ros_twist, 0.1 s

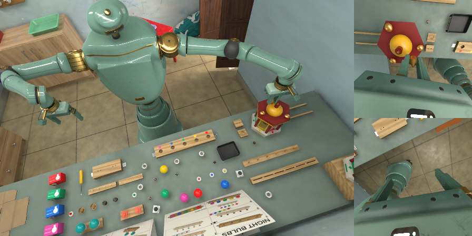R 337 -319 309, -1 0 -100, 0 -100 0, 110. L 379 700 259, 0 -1 -100, 0 -100 1, 19. Base. Camera 858 261 1042, -51 -4 -86, 11 99 -11

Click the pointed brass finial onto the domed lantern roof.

right_twist: {linear: {x: 0.000, y: 0.000, z: 0.000}, angular: {x: 0.00, y: 0.00, z: 0.00}}
right_gripper: {position: 0.110}
left_twist: {linear: {x: -0.011, y: 0.125, z: -0.055}, angular: {x: 0.00, y: 0.00, z: 0.00}}
left_gripper: {position: 0.000}
cmd_vel: {linear: {x: 0.000, y: 0.000}, angular: {z: 0.00}}
